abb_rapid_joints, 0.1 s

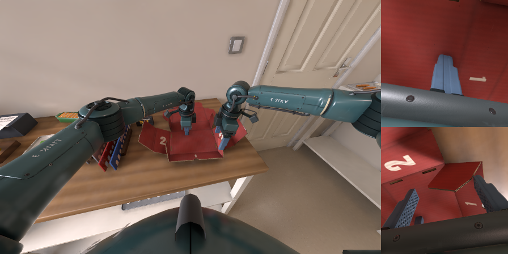R joints 93 36 -99 96 -83 77 -32, 476 -122 82, -2 13 -99, -100 0 2, 86. L joints 83 1 -96 46 -91 80 -45, 581 19 15, 1 0 -100, 100 0 1, 0. Torso joints 400. Base. Head 0 42. Camera 111 0 475, 74 0 -67, 0 -100 0
T_ROB_R: MoveAbsJ [92.9,36.1,-98.9,95.7,-83.4,76.6,-31.6], vmax, fine, tool0;
T_ROB_R: g_MoveTo 86.1;
T_ROB_L: MoveAbsJ [82.6,1.1,-96.4,45.9,-91.2,79.7,-44.5], vmax, fine, tool0;
T_ROB_L: g_MoveTo 0.0;
Set_torso [400.3];
Set_base [0.0,0.0,0.0];
Set_head [0.0,42.1];

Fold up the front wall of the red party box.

T_ROB_R: MoveAbsJ [93.1,37.8,-100.7,100.9,-85.3,74.2,-28.0], vmax, fine, tool0;
T_ROB_R: g_MoveTo 91.5;
T_ROB_L: MoveAbsJ [81.4,0.5,-96.8,44.6,-91.0,79.4,-45.6], vmax, fine, tool0;
T_ROB_L: g_MoveTo 0.5;
Set_base [-0.1,0.1,0.0];
